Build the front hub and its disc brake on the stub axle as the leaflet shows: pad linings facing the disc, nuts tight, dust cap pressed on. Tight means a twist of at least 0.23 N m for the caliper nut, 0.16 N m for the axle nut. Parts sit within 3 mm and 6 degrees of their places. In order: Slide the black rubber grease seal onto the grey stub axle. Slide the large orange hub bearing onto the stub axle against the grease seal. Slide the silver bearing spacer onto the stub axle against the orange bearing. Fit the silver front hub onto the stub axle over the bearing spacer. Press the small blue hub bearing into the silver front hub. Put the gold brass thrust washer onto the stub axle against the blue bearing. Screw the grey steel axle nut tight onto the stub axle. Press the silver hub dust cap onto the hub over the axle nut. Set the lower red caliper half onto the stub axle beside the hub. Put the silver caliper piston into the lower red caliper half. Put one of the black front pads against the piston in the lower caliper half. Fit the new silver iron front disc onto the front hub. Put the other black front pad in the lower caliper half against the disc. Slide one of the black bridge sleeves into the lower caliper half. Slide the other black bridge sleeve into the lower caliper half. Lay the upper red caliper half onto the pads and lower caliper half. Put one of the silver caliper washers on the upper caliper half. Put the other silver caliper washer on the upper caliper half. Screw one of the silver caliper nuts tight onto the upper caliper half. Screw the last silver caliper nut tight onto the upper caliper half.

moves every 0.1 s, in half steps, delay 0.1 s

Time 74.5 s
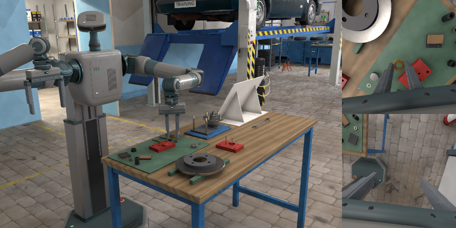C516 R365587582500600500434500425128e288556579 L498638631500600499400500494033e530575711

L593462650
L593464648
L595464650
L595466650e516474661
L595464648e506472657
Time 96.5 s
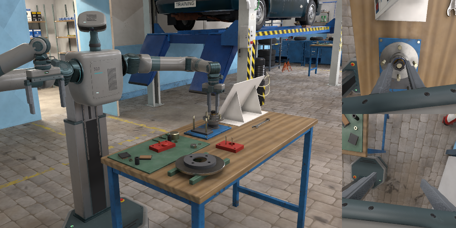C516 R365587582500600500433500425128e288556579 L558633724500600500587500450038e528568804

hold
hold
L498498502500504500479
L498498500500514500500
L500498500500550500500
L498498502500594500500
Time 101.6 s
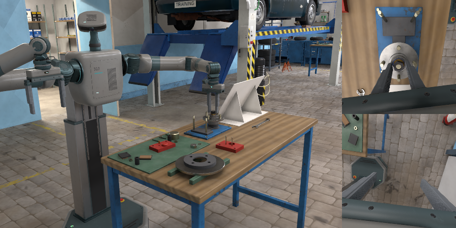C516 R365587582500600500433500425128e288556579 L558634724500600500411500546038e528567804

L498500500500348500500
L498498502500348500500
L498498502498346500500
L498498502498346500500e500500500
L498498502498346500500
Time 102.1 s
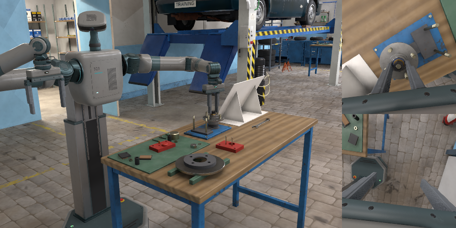C516 R365587582500600500433500425128e288556579 L558634724500600500415500447038e528568804

L498498502500348500500
L498498502500348500500
L498498500500348500500e502500496
L498498500498348500500
L498498500498348500500
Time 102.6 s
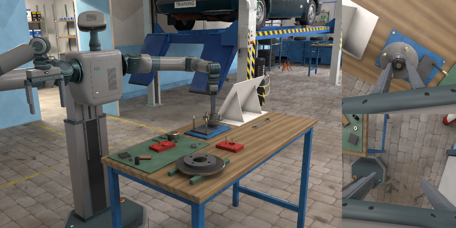C516 R365587582500600500433500425128e288556579 L558634724500600500503500400038e528568804

L500498502498348500500
L500498502500364500500
L500500502500406500500
L498500502
hold
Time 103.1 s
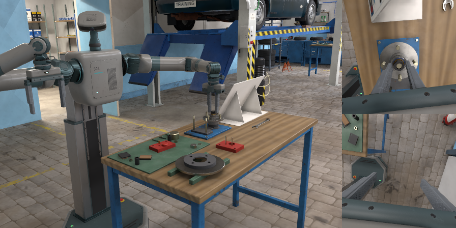C516 R365587582500600500433500425128e288556579 L558634724500600500583500445038e528568803

hold
hold
L498498500500502500479
L498498500500512500500
L498498502500552500500
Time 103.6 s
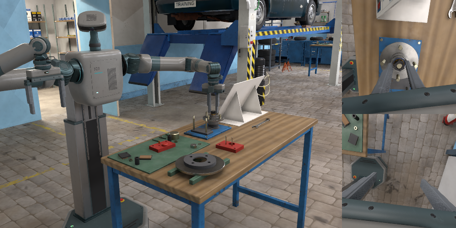C516 R365587582500600500433500425128e288556579 L558634724500600500587500451026e528569804

L498498502500594500500e502496496
L498498502500628500500
L498498502500644500500
L498498502500650500500
L498498502500652500500e502496496
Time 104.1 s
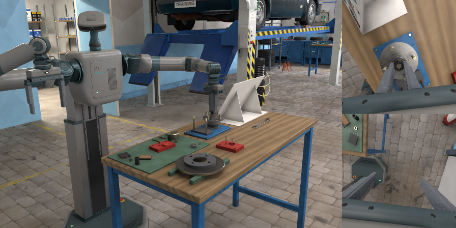C516 R365587582500600500433500425128e288556579 L558634724500600500537500407026e528568804

L498498500502652500500
L498498500502652500500
L498498500502654500500
L498498500502654500500
L498498500500654500500
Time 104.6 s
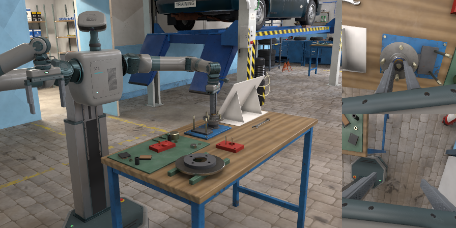C516 R365587582500600500434500425128e288556579 L558634724500600500438500421026e528568804

L498498500500652500500e502492498
L498498500500652500500
L498498500500652498500
L496498498500654498500
L496498498500654498500
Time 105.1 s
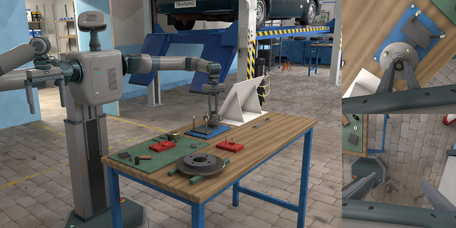C516 R365587582500600500433500425128e288556579 L558634724500600500400500502026e528567804

L496498498500654498500
L496498498500652500500
L496498500500652500500
L496498500500652500500e502496496
L496498500500654500500
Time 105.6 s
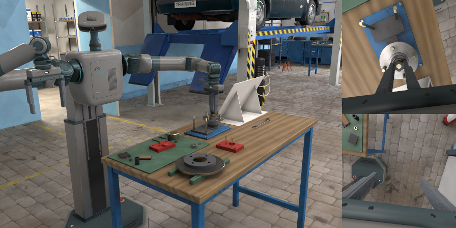C516 R365587582500600500433500425128e288556579 L558634724500600500461500592026e528567804

L494498500500654500500
L494498500500654500500
L494498500500652500500
L496498500500648500500
L496498500500612500500
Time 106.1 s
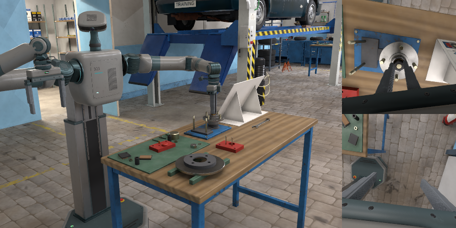C516 R365587582500600500433500425128e288556579 L558634724500600500551500586026e528567804

hold
L496498502500528500500
hold
hold
hold
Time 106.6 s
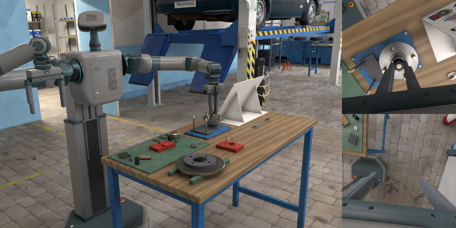C516 R365587582500600500433500425128e288556579 L558634724500600500586500552026e528567804

hold
L496498502500496500515
L496498502500486500512e502496496
L496498502500448500500
L498498502500406498500
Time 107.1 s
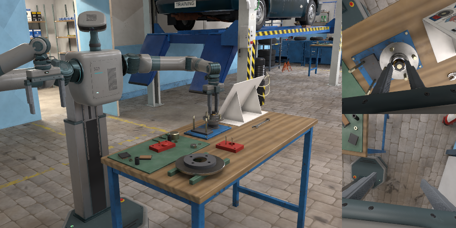C516 R365587582500600500433500425128e288556579 L558634724500600500584500554038e528567804

L500498502500372498500
L500498502500356500500e502498496
L498498502498350500500
L498498500498348500500
L498498500500346500500
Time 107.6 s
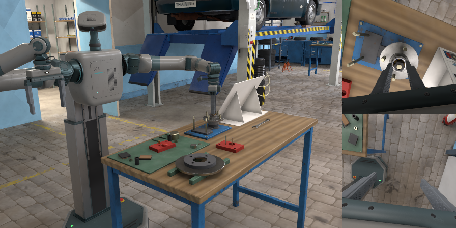C516 R365587582500600500433500425128e288556579 L558634724500600500513500599038e528567804

L498498500500346500500
L500498502500346500500
L500500502500348500500e502498496
L498498502500348500500
L498498502500348500500
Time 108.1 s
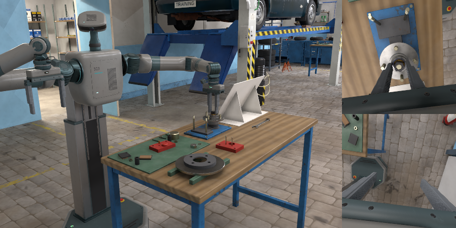C516 R365587582500600500433500425128e288556579 L558634724500600500421500561038e528567804

L498498502500348500500
L498498502500348500500
L498498502500348500500
L498498502500348500500
L498498500500348500500e502500496
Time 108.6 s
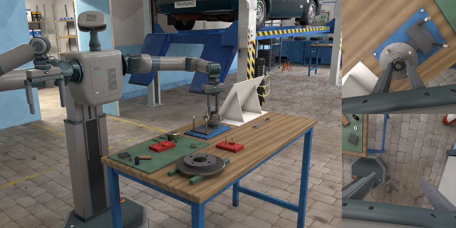C516 R365587582500600500433500425128e288556579 L558634724500600500407500463038e528568804

L498498500498346500500
L500498500498346498500
L500498502500346500500
L500500502500348500500
L498500502500348500500e502498496
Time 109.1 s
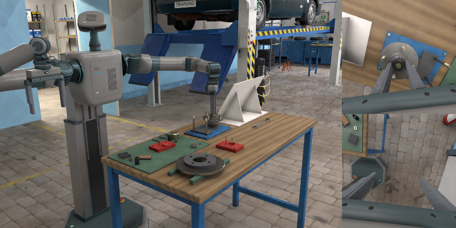C516 R365587582500600500433500425128e288556579 L558634724500600500485500401038e528568804

L498500502498348500500
L498498502498348500500
L498498502498352500500
L498498502500388500500
hold
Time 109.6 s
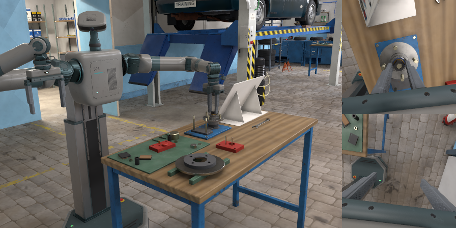C516 R365587582500600500433500425128e288556579 L558634724500600500577500436038e528568804

hold
hold
hold
hold
L498498500500502500479
L498498500500512500500
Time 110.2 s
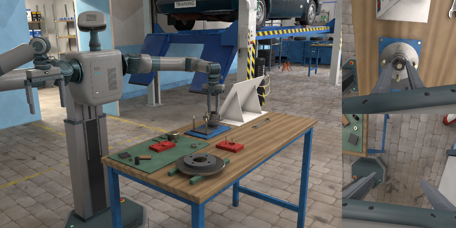C516 R365587582500600500433500425128e288556579 L558634724500600500587500452038e528568804

L498498500500550500500
L498498502500594500500
L498498502500628500500e502496496
L498498502500644500500
L498498502500650500500
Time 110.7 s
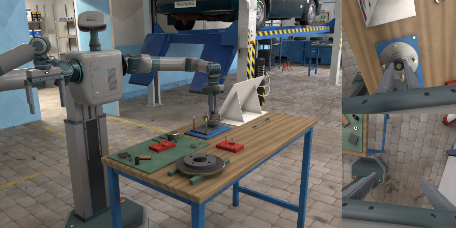C516 R365587582500600500433500425128e288556579 L558634724500600500563500422026e528568804

L498498502500652500500
L498498500500652500500
L498498500500654500500e502496496
L498498500502654500500
L498498500500654500500
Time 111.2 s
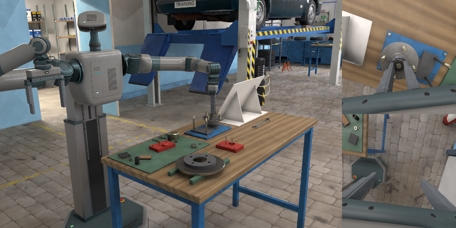C516 R365587582500600500433500425128e288556579 L558634724500600500456500410026e528568804

L498498500502652500500
L498498500502652500500
L498498500500652500500
L498498498500654500500e502494498
L496498498500654498500
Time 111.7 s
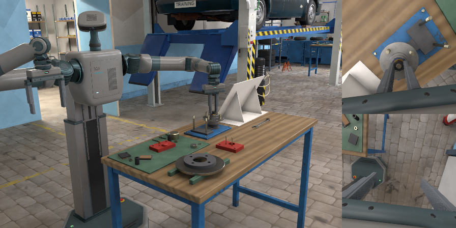C516 R365587582500600500434500425128e288556579 L558634724500600500400500492026e528568804

L496498498500654498500
L496498498500652498500
L496498498500652498500
L496498498500652498500
L496498500500654498500
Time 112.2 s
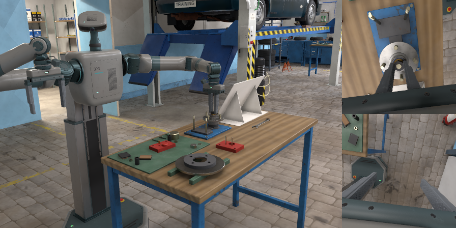C516 R365587582500600500433500425128e288556579 L558634724500600500442500582026e528567804

L494498500500654498500e502496496
L494498500500654500500
L494498500500652500500
L494498500500652500500
L494498500500648500500
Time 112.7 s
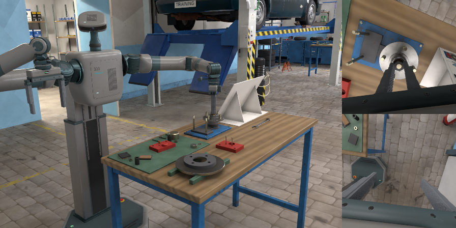C516 R365587582500600500433500425128e288556579 L558634724500600500541500591026e528567804

L494498500500612500500
L496498502500566500500
L496498502500528500500
hold
hold
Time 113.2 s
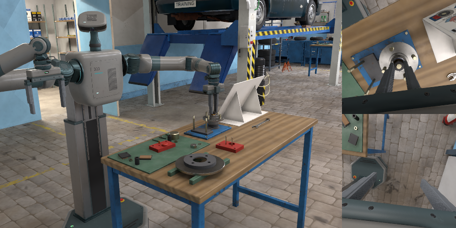C516 R365587582500600500433500425128e288556579 L558634724500600500585500553026e528567804

hold
L496498502500496500515
L496498502500486500512
L496498502500448500500
L498498502500406500500e502496496
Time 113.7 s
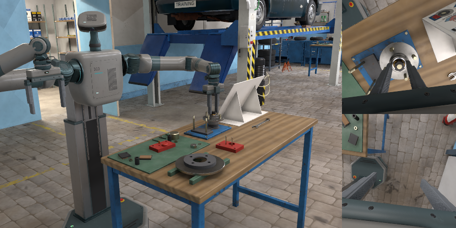C516 R365587582500600500433500425128e288556579 L558634724500600500584500555038e528567804

L500498502500372500500
L500498500500356500500
L500498500500350498500
L498498502500348498500
L498498502500348498500
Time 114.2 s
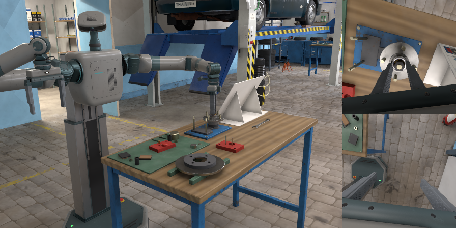C516 R365587582500600500433500425128e288556579 L558634724500600500523500597038e528567804

L498498502498348500500e500500500
L498500502498348500500
L498498502498346500500
L498498502500346500500
L500498502500346500500e502498496
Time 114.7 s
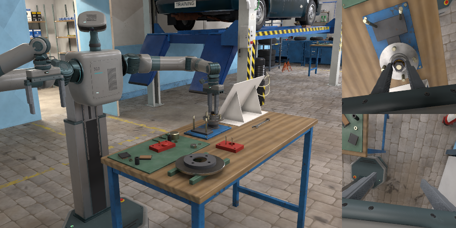C516 R365587582500600500433500425128e288556579 L558634724500600500428500569038e528567804

L500498500500348500500
L500498500500348500500
L498500502498348500500
L498500502498348500500
L498498502498348500500
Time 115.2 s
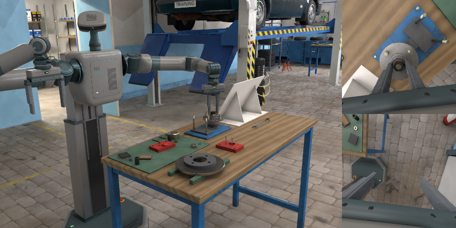C516 R365587582500600500433500425128e288556579 L558634724500600500407500463038e528568804

L498498502500348500500e502500496
L498498502500348500500
L498498500500346500500
L498498500498346500500
L498498500498346500500
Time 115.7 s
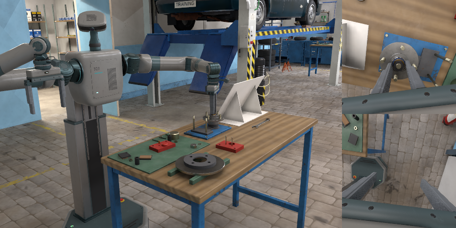C516 R365587582500600500433500425128e288556579 L558634724500600501485501401038e528568803

L498498502498348500500e500496502
L498498502498348500500
L500498502498354500500
L500498502500390500500
L500498502500434500500
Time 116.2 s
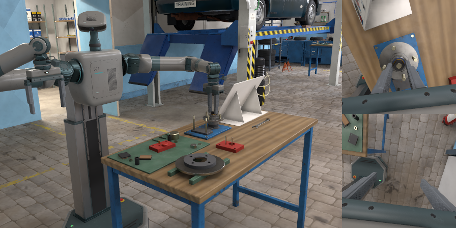C516 R365587582500600500433500425128e288556579 L558634724500600500570500429038e528568804

hold
hold
hold
hold
L498498502500502500479
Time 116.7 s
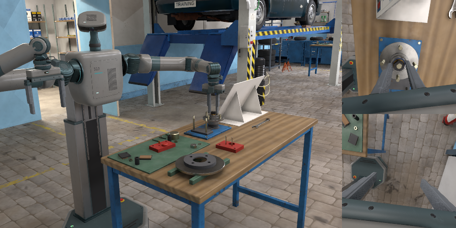C516 R365587582500600500433500425128e288556579 L558634724500600500588500452038e528568804

L498500502500512500500
L498500502500550500500
L498500502500594500500
L498500502500630500500
L498500502500648500500
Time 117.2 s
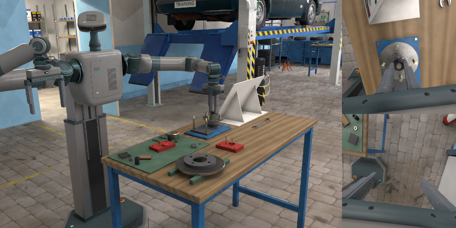C516 R365587582500600500433500425128e288556579 L558634724500600500563500422026e528568804

L498500502500654500500e502494496
L498500502500658500500
L498500500500658500500
L498500500502658500500
L498500500502658500500
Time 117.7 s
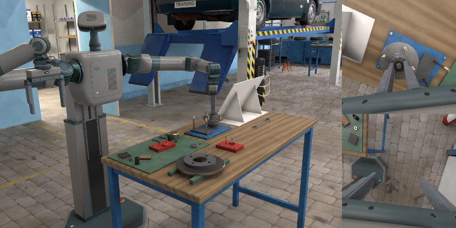C516 R365587582500600500434500425128e288556579 L558634724500600500473500404026e528567804

L498500500500658500500
L498500500500660500500
L498500500502660500500e502494498
L498500500502660500500
L498500500500658500500
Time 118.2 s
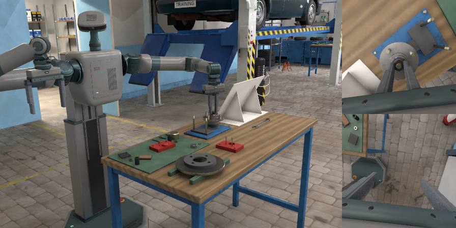C516 R365587582500600500434500425128e288556579 L558634724500600500402500478026e528568804

L496500498500658498500
L496500498500650498500
L496500498500612498500
hold
hold
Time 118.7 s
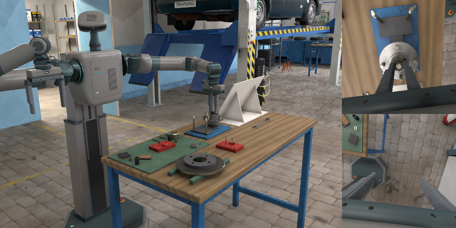C516 R365587582500600500433500425128e288556579 L558634724500600500426500568026e528567804

hold
hold
hold
L496498500500514500500
L496498500500526500500
L496498500500538500500
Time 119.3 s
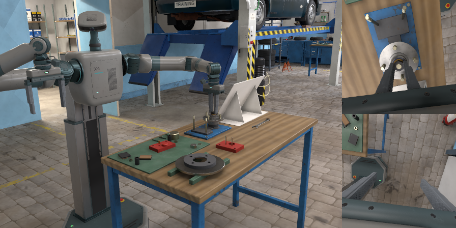C516 R365587582500600500433500425128e288556579 L558634724500600500433500575026e528567804

L496498500500540500500
L496498500500542500500
L494498500500542500500
L494498500500542500500
L494500500500544500500
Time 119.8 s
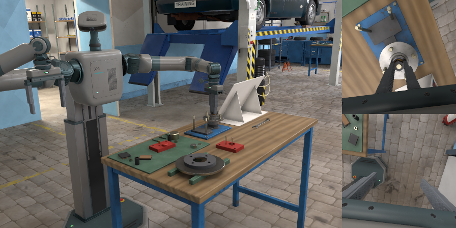C516 R365587582500600500433500425128e288556579 L558634724500600500454500589026e528567804

L494500500500544500500
L494498500500544500500
L494498500500544500500e502496496
L494498500500542500500
L494498500500534500500
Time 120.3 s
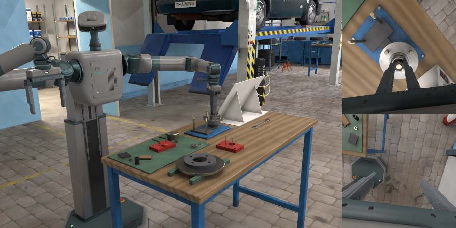C516 R365587582500600500433500425128e288556579 L558634724500600500481500598026e528567804

L498498502500498500500
hold
hold
hold
hold
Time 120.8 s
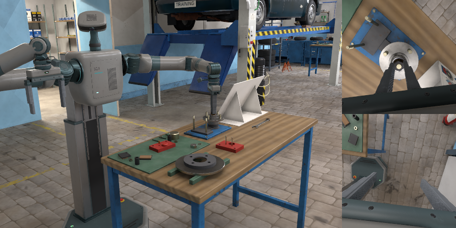C516 R365587582500600500433500425128e288555579 L558634724500600500488500599026e528567804

L496498500500504500500
L496498500500514498500
L494498500500522498500
L494498500500528498500
L494498502500522500500
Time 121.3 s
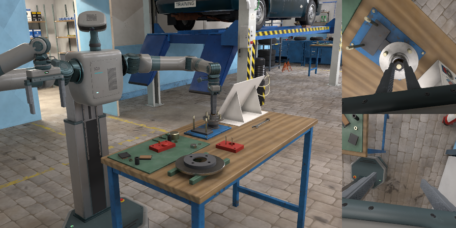C516 R365587582500600500433500425128e288556579 L558634724500600500492500600026e528567804

hold
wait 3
L498498502500500500500
hold
hold
hold
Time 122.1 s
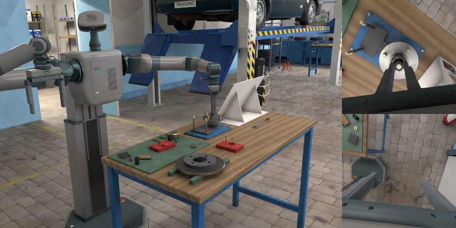C516 R365587582500600500433500425128e288555579 L558634724500600500500500600026e528567804

hold
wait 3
L498498502500500500514
L498498502500500500512
hold
hold
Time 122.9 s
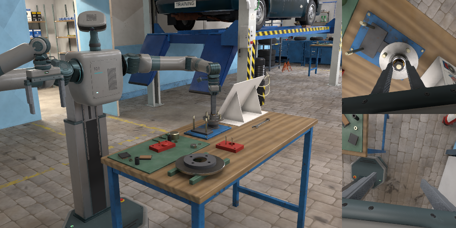C516 R365587582500600500434500425128e288556579 L558634724500600500500500600038e528567804

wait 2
L496480500500502500500
L492460498
L473444484
L450440467500498500500
L415452445500496500500
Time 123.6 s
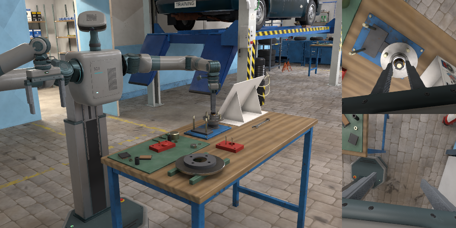C516 R365587582500600500433500425128e288556579 L557630724500600500501500600038e528566804

L388468425500494500532
L371482412500492500500
L364492405500492500500e535506416
Re504504498 L360498405500492502500e536510400
L360504405500492502500
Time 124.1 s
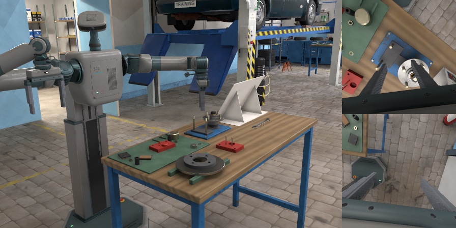C516 R365587582500600500433500425128e288556579 L537624710501600500497500600070e532567794

L363524409500492502500
L373548416498492502500
L386568425498492502500
L402578434498492502500
L417576445
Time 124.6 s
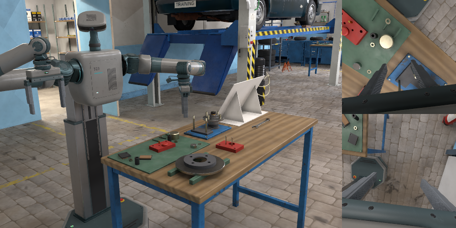C516 R365587582500600500434500425128e288556579 L512630692501600500491500600070e538572772

L431570456498496502500
L448560469498496500500
L463550480
L479532489
hold
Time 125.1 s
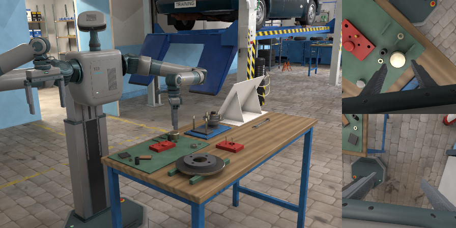C516 R365587582500600500434500425128e288555579 L498644682501600500488500599070e537583757

hold
hold
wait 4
L502500504
hold
hold
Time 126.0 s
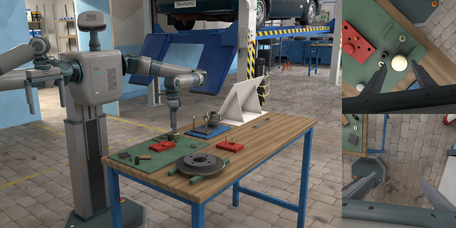C516 R365587582500600500433500425128e288555579 L497646682501600500488500599070e537584756

hold
hold
L500518504
L502536504502502502500
L502546504
L502542504
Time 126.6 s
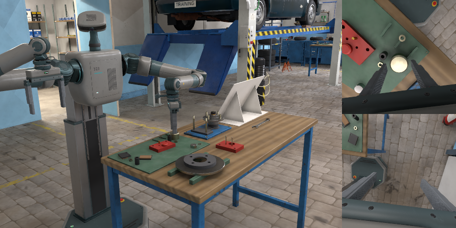C516 R365587582500600500433500425128e288555579 L497649682500600500488500599070e537585757

L500532502
L498522502
L500512502
hold
hold
